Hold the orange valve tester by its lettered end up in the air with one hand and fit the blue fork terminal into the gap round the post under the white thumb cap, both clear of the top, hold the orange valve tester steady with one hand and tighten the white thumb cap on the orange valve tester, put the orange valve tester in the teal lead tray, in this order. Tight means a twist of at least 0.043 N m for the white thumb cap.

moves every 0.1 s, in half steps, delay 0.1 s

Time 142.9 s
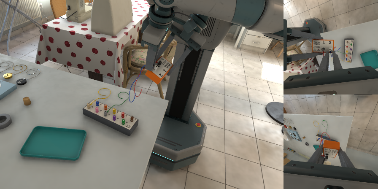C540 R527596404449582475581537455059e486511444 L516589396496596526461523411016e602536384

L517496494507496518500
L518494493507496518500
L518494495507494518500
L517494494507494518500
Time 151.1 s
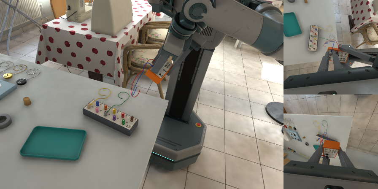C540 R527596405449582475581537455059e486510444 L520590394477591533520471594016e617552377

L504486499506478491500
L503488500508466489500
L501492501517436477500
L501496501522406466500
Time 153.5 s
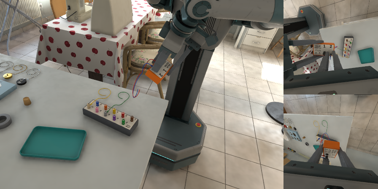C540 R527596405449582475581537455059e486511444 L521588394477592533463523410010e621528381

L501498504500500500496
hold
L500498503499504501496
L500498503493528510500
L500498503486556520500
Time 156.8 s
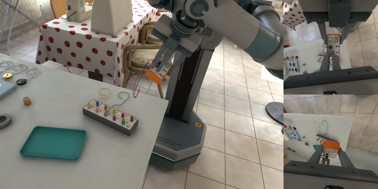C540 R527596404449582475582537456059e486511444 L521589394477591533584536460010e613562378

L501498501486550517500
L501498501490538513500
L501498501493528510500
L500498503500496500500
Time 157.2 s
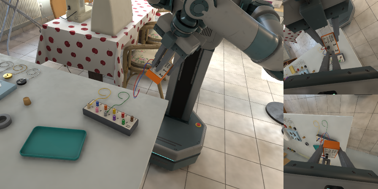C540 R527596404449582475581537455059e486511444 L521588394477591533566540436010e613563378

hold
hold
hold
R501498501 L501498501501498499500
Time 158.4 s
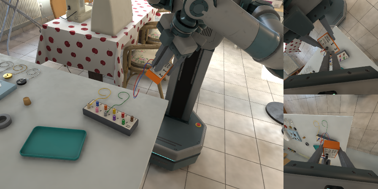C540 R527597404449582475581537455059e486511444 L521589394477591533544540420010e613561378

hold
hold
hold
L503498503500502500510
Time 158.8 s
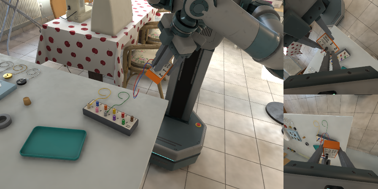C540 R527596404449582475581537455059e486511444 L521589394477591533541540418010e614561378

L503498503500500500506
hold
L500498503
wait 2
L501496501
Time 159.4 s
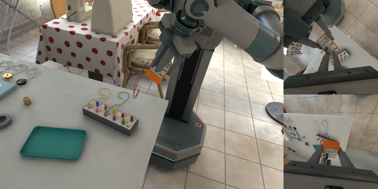C540 R527596404449582475582537456059e485511444 L521589394477591533541540418016e614561378

L504486499
L507474493
L515454484
L526440476
R487498496497506500500 L549438458e531456494
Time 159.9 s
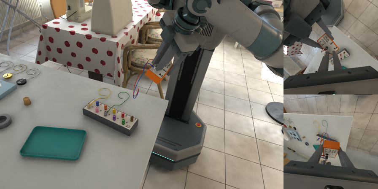C540 R527596404449582475582537456059e485511444 L522584392477591533541540418016e614558377

R472496489494512500500 L574444444e562448491
R446494475492520500500 L594452429e580452489
R424494466489528500500 L605460426e585464490
R400490456484536499500 L602466429
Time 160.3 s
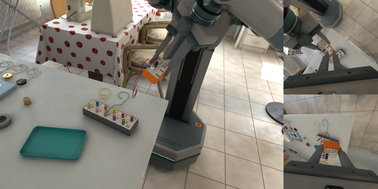C540 R521596402447582476578536449059e482511446 L533576383477591533541540418016e626550376

R382490450482542499500 L592472436
R368488444480546500500 L573478451
R363488443479546499500 L552482464e534482499
R362490441479548499500 L531488480e521484501
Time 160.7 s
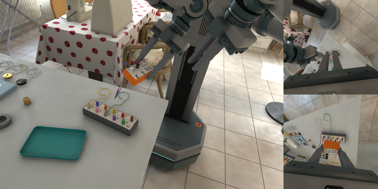C540 R503595393443580482564529429059e473514450 L547572372476591533541541418016e635548375

R362490441479548499500 L517494491
R362490441477548500500
R363488440477548500500e479526505
R363488440477548500500e486528497
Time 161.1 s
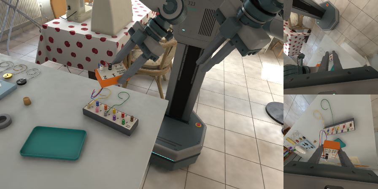C540 R484594385440579488546521414059e467517452 L550571370477591533541540418016e637546375

R366490440477548500500e494530489
R369494440480548500500e501540479
R372500440480546500500e508544472
R384520438480542500500e518556462
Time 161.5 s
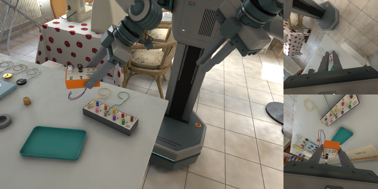C540 R460593373439579497518510402059e465523451 L550571370477591533541540418016e637546375

R399542438482536502500
R426568442486526503500
R451588447490516502500
R475600454
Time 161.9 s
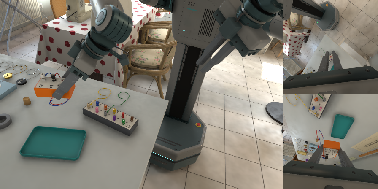C540 R444601364439579503498502400059e469534444 L550571370477591533541540418016e637547375

R489608459e540588450
R498610462e547586451
R502610463
R504604470
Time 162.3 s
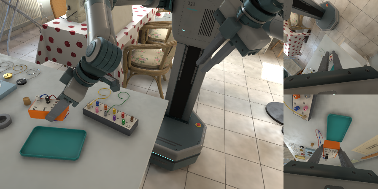C540 R441618357439579503495500400059e475547437 L550571370477591533541540418016e637546375

R505598477499498501500
R504582487
R506564494
R503538500
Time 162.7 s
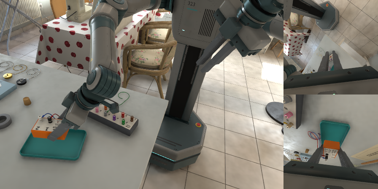C540 R441633353439579503496500400059e479558434 L550571370477591533541540418016e637546375

hold
hold
hold
hold
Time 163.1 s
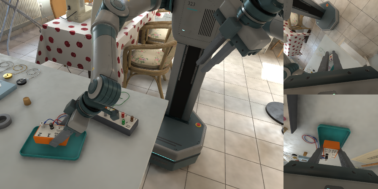C540 R441637353439579502496500400059e479560434 L550571370477591533541540418016e637546375

R501506504
R503516503
R503524503
R501528501
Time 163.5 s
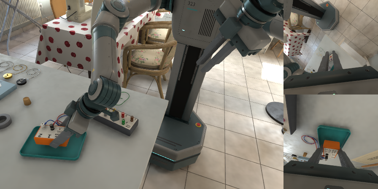C540 R442639353439579503496500400059e480562433 L550571370477591533541540418016e637546375

R500528503
R500524503
R501516504
hold
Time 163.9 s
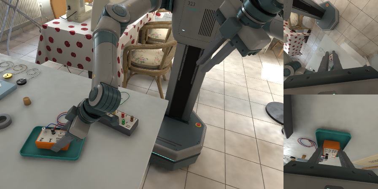C540 R442644352439579502496500400059e481564433 L550571370477591533541540418016e637546375

R501500504
hold
hold
R500500506500500500514
hold
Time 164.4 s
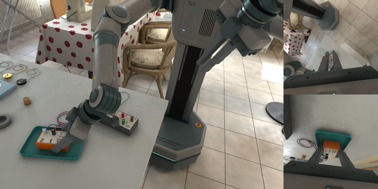C540 R442644352438579502496500400064e481565433 L550571370477591533541540418016e637546375

hold
R500496503
R500496503
hold
R503490503
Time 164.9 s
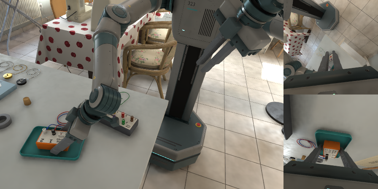C540 R442644352438579503496500400073e481565433 L550571370477591533541540418016e637547375

R504476504
R507454504e506474494
R510432504
R513408504
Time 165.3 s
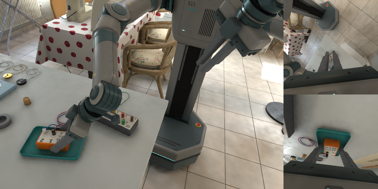C540 R442639352438579502496500400073e480561433 L550571370477591533541540418016e637546375

R520384503
R523374502
R524374504e511432500
R521390504e516442498
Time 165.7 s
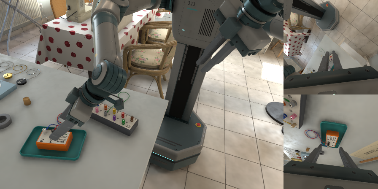C540 R445623352438579502496500400073e479552434 L550571370477591533541540418016e637546375

R516414504
R513442504
hold
hold
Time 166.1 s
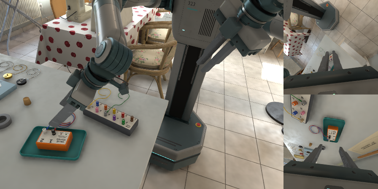C540 R448610352438579502496500400073e480543435 L550571370477591533541540418016e637546375

hold
R500496503
hold
hold
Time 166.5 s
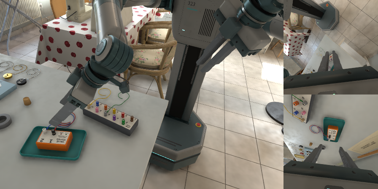C540 R448609352438579502496500400073e480542435 L550571370477591533541540418016e637546375

hold
hold
hold
hold
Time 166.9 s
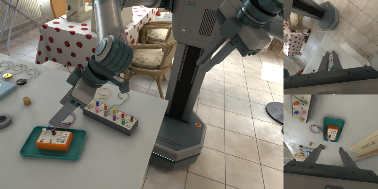C540 R448609352438579502496500400073e480542435 L550571370477591533541540418016e637546375

done
